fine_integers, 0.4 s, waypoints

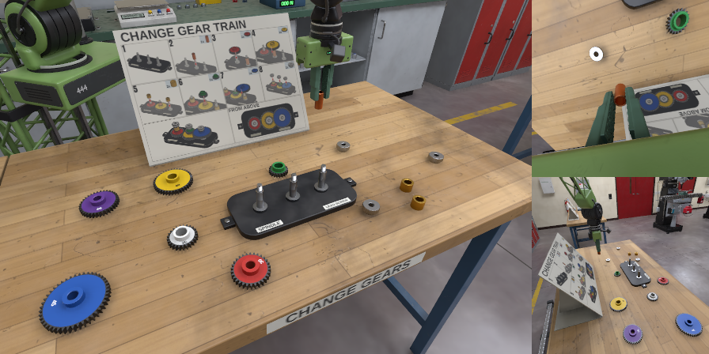R 832 10 966, 0 0 -100, -72 -69 0, 18. Base. Camera 950 -690 1279, -27 74 -61, 94 33 -2
83178,976,96634,28861,-12349,10,1775,0,0,0

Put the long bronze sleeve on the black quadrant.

83151,828,96693,28890,-12366,18,39,-2840,-2739,-1399
